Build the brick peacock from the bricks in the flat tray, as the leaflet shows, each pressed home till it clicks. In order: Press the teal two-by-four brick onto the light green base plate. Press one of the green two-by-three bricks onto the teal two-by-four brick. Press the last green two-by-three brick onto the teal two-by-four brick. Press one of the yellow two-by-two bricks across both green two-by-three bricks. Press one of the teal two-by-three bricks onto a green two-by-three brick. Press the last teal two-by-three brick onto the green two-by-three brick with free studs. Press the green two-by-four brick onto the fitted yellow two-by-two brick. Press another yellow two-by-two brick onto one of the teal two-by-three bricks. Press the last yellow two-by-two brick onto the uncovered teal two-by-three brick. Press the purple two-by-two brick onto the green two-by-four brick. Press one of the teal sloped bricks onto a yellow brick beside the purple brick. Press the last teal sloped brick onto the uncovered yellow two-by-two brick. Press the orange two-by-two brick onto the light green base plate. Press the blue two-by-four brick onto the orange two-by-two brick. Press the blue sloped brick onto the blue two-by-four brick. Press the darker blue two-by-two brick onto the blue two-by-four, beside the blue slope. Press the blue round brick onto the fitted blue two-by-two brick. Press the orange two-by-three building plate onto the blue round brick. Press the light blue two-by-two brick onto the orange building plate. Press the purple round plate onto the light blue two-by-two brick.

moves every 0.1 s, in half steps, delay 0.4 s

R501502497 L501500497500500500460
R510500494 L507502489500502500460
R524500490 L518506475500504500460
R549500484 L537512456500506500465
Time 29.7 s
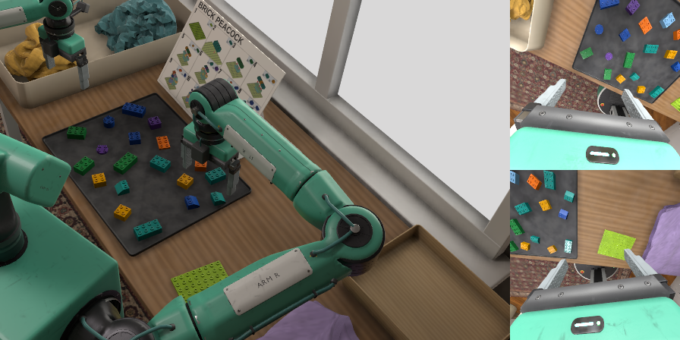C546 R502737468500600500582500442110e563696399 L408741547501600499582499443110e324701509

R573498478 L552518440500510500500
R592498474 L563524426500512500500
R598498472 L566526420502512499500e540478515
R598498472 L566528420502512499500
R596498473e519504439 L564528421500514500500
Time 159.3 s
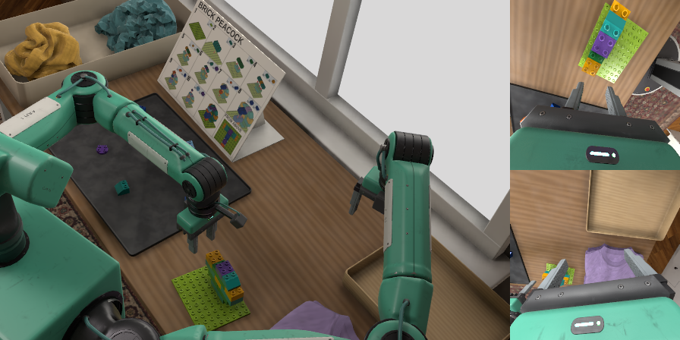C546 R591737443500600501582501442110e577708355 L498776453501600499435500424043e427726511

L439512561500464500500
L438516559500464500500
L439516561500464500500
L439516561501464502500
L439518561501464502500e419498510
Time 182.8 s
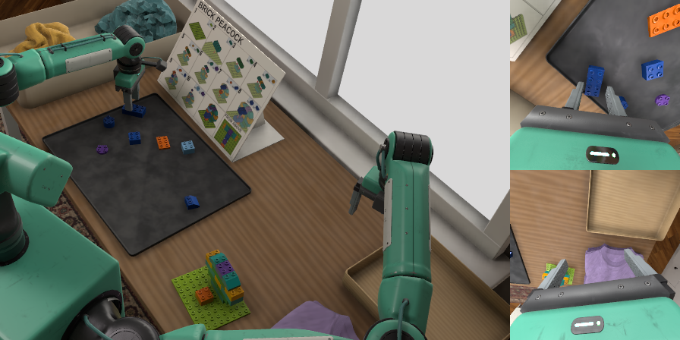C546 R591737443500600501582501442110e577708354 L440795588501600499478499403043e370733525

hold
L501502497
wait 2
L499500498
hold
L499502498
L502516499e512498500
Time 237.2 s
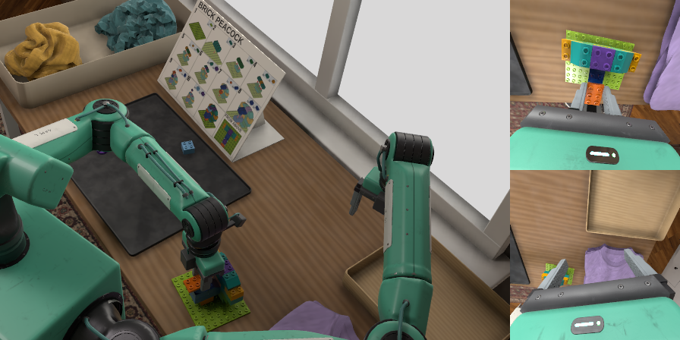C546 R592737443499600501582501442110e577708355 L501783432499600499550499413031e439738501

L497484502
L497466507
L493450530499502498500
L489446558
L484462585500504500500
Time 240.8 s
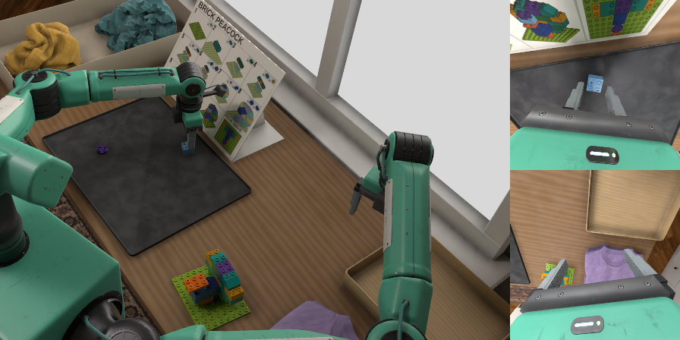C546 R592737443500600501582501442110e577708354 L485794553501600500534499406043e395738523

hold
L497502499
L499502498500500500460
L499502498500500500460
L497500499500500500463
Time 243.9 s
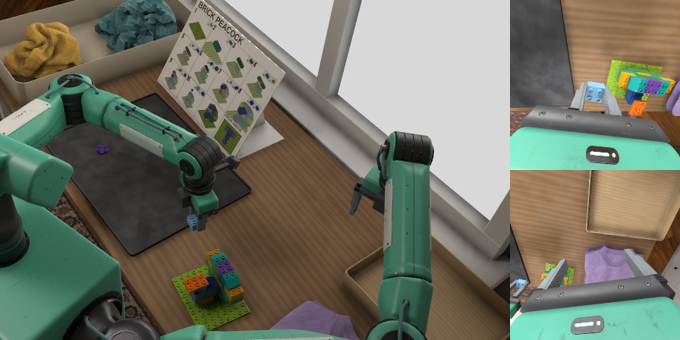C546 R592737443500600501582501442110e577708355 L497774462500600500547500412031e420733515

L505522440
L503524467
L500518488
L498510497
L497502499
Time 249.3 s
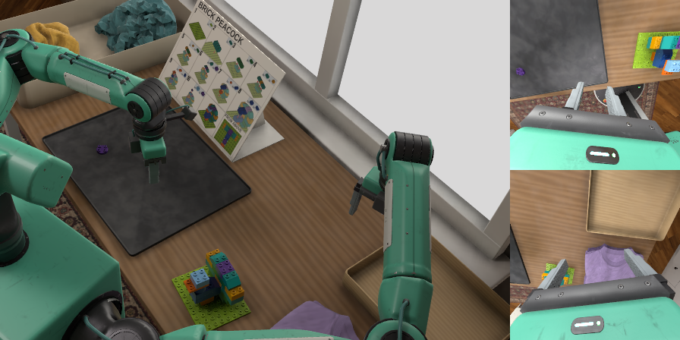C546 R592737443500600501582501442110e577708354 L467753483500600499531499405043e384714525

L439542584500508500500e424514488
L439544584500508500500e431514486
L441546583503508501500e438516484
L442546581503508501500e446512484
L442552581500508500500
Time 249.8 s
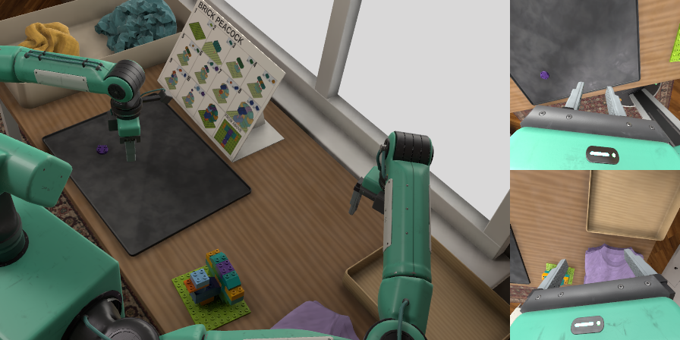C546 R591737443500600501582501442110e577708354 L451761507500600499523499403043e360721525

L444556577500508500500
L446562573503508501500
L453570564503508501500
L463572551500508500500
L480560529
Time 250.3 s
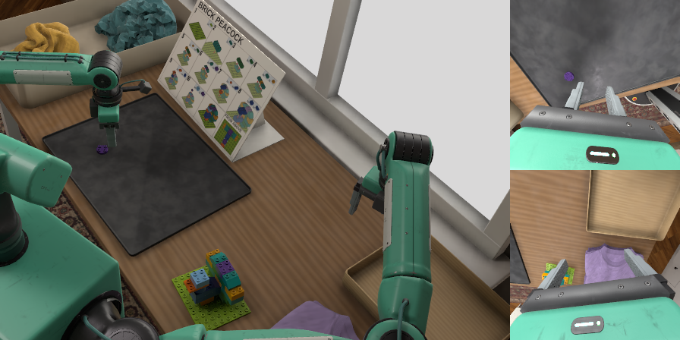C546 R591737443500600501582501442110e577708354 L436774530500600499516499401043e342725520

L492544510
L497524499
L499510498
hold
hold
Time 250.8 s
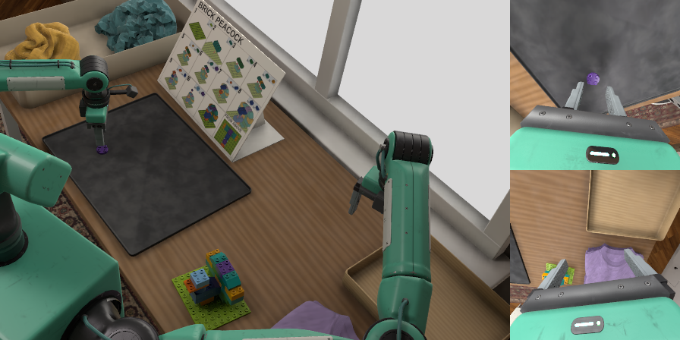C546 R591737443500600501582501442110e577708354 L425791545500600499509499400043e336731518

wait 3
L501500497
hold
hold
L499502498
hold
hold
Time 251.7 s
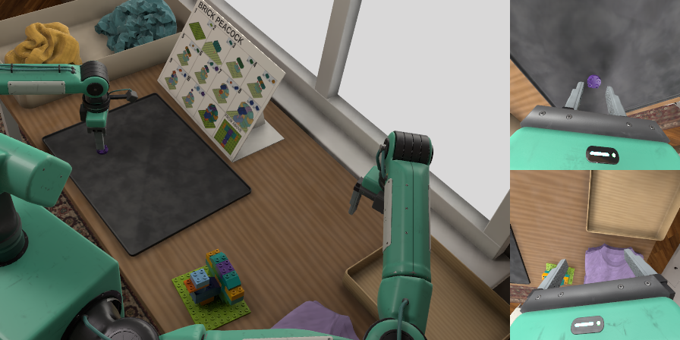C546 R591737443500600501582501442110e577708354 L425794546500600499509499400043e336732517

L500510500
L498522501
L498532501
L497534499
L499530498
L499522498
L499514498
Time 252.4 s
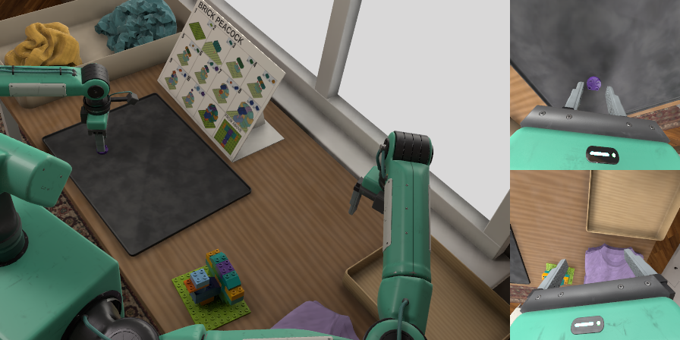C546 R591737443500600501582501442110e577708354 L425797546500600499509499400043e336733517

hold
hold
L500500500500500500460
L500500500500500500460
L499500498500500500467
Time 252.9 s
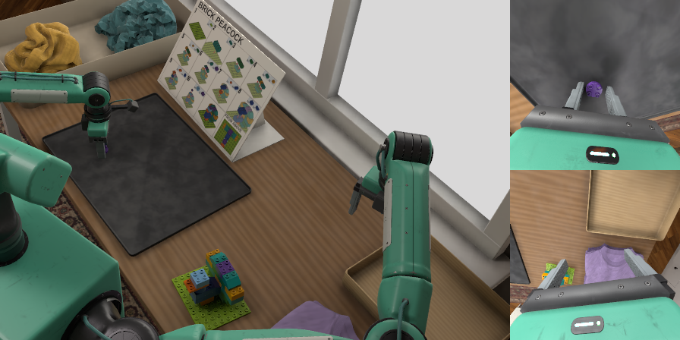C546 R591737443500600501582501442110e577708355 L425803546500600499509499400043e337736517

hold
L501500497
L504488491
L512472481
L526462458502498499500
L541458437500494500500
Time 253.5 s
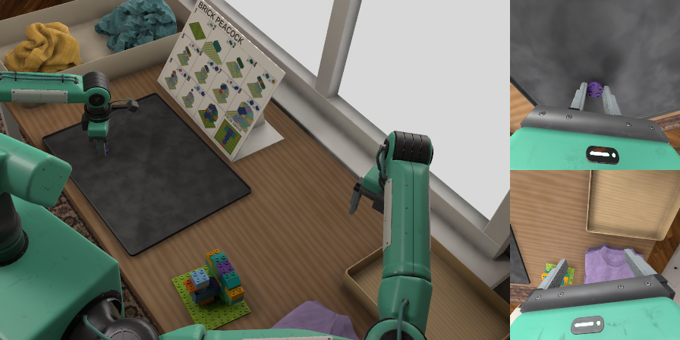C546 R591737443500600501582501442110e577708354 L425803546500600499509499400030e337736517

L552458424500490500500
L556462419500490500500
L555468414500490500500e547488518
L555472414499490498500
L555474414499490498500
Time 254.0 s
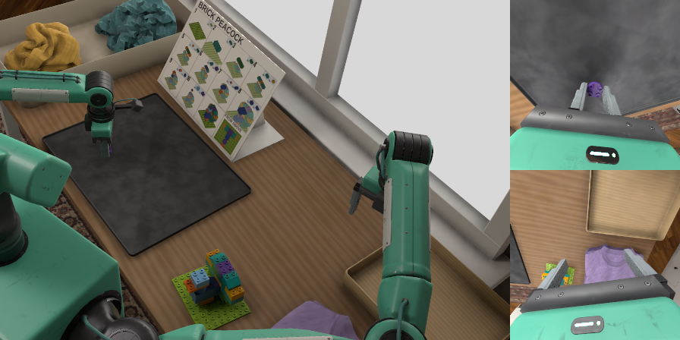C546 R591737443500600501582501442110e577708354 L431795538500600500511500401030e339734518

L555474414499490498500
L557476413500490500500
L557476413500490500500e586492513
L559478412499490498500e586490510
L557480413499490498500e589488506
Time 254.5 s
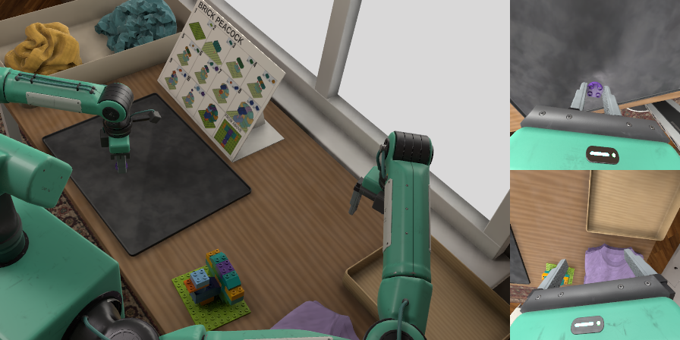C546 R591737443500600501582501442110e577708355 L445786515500600500521500402030e352733523

L557482413499490498500
L557482413500490500500
L556482411500490500500
L556484411499490498500
L559486412499490498500
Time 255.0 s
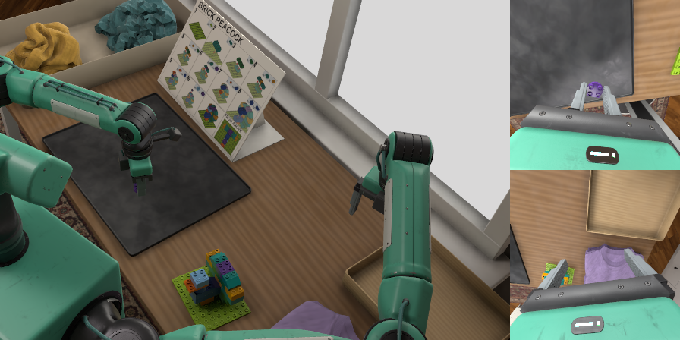C546 R591737443500600501582501442110e577708355 L461780492500600500530500405030e374732525

L559486412499490498500e602482475
L556486411499490498500
L556488411499490498500
L557490413499492498500
L556494411500492500500
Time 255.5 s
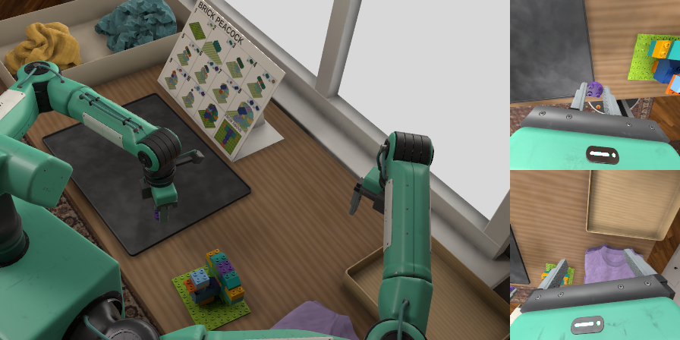C546 R592737443500600501582501442110e577708354 L477775468500600500539500408030e401731522

L552498416500490500500
L549504423499490498500
L535510446
L518514468
L507512484
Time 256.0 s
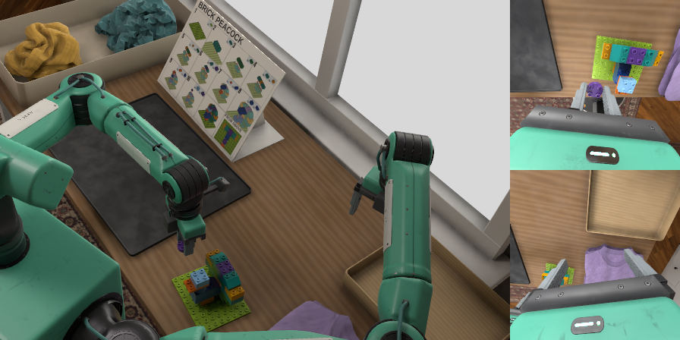C546 R592737443500600501582501442110e577708355 L492772444500600500547500412030e428728511

L501506494
hold
hold
hold
hold
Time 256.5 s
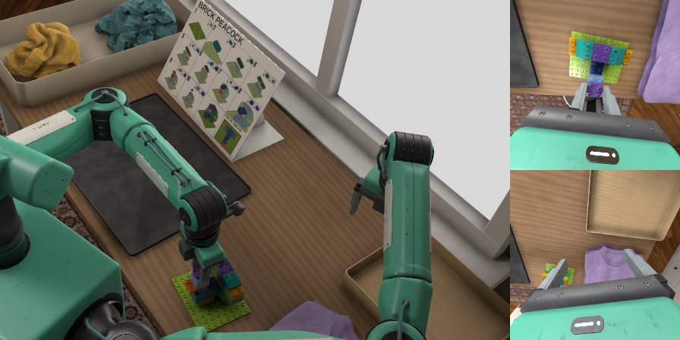C546 R591737443500600501582501442110e577708355 L501774431500600500551500414030e440730502

L496502500
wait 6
L497506502498498501500
L497512502499498503500
L498512501
L499512498
L497512499
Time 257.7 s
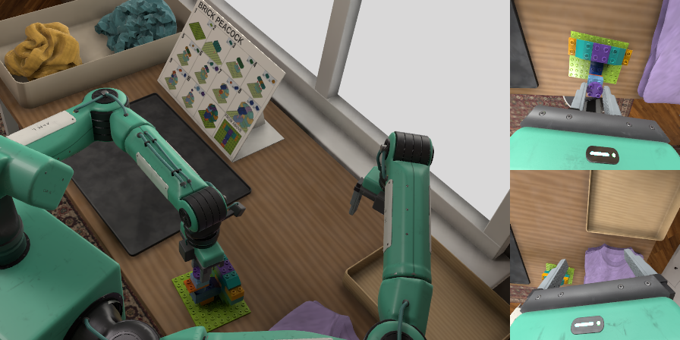C546 R592737443500600501582501442110e577708355 L501774431500600500551500414030e440730502

L497514499
L497520499
L497522499
L497520499
hold
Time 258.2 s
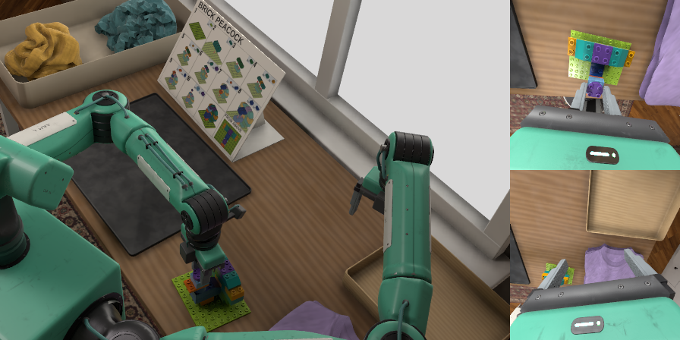C546 R591737443500600501582501442110e577708355 L501776431499600500552500414030e440731502

hold
L497512499
L497504499
L497502499
L497502499500500500513
hold
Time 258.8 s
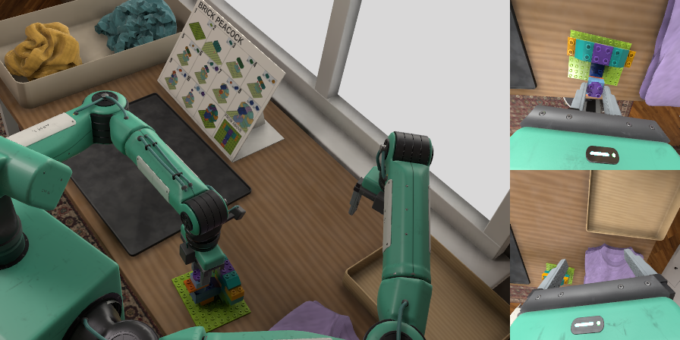C546 R591737443500600501582501442110e577708355 L501777431499600500552500414030e440732502

hold
hold
L497498499
L497486499
L494470499500500500540
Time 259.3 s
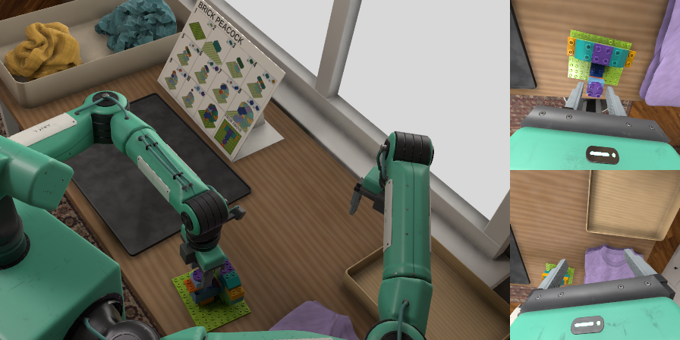C546 R592737443500600501582501442110e577708355 L501777431499600500552500414043e440732502

L483450492500500500540
L472436485500500500540e499458503
L458434474499500498530e499448503
L444440466e493422504
L430450459e494430501
L426460456e498452497
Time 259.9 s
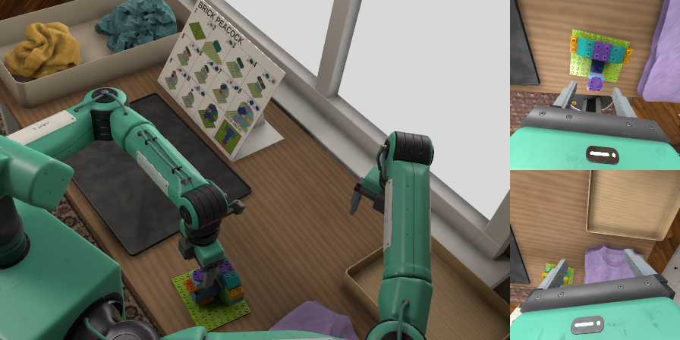C546 R592737443500600501582501442110e577708355 L499770431499600500552500414080e440728502

L426472456e501468494
L433480459
L450490468
L466496479
L482500490
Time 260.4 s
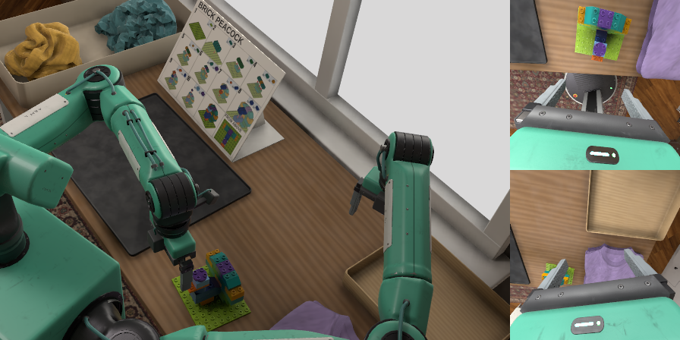C546 R592737443500600501582501442110e577708355 L484755422500600500552500414110e439714502

hold
hold
hold
hold
hold
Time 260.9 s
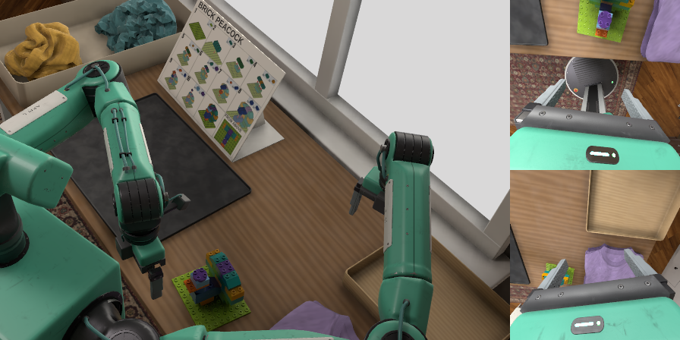C546 R592737443500600501582501442110e577708355 L473752415499600499552500414110e440710501

hold
hold
hold
hold
hold
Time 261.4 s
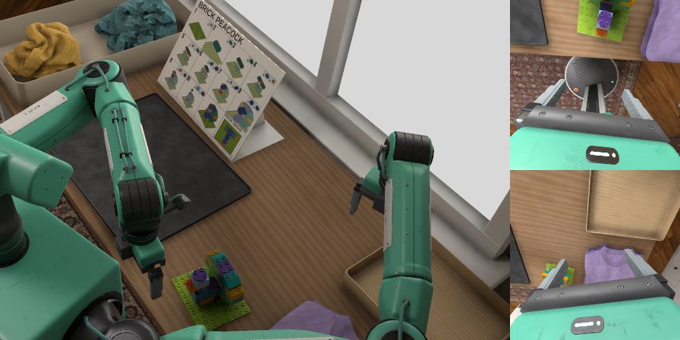C546 R592737443500600501582501442110e577708355 L473752415499600499552500414110e440710501

hold
hold
hold
hold
hold
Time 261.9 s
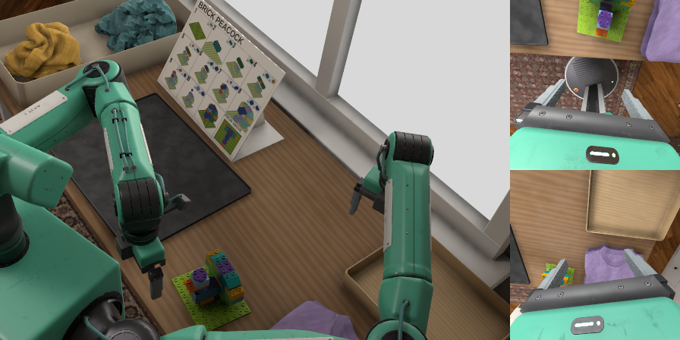C546 R592737443500600501582501442110e577708355 L473752415499600499552500414110e440710501

done
